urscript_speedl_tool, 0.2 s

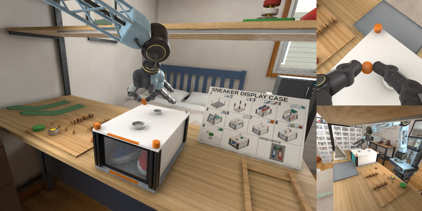R -49 188 665, -14 77 62, 97 -2 24, 17, tips 0 -25 176, 30 125 156, 0 16 180, -30 122 159. Base. Camera 421, 2 31 95, 100 -6 0

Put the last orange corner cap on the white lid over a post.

speedl(in_tool([-0.027, 0.241, -0.012, -0.14, -0.08, 0.18]), a=5)
rq_move(251)
set_thumb([0.000, 0.000, 0.000])
set_index([0.000, 0.000, 0.000])
set_middle([0.000, 0.000, 0.000])
set_ring([0.000, 0.000, 0.000])
set_base([0.000, 0.000, 0.00])
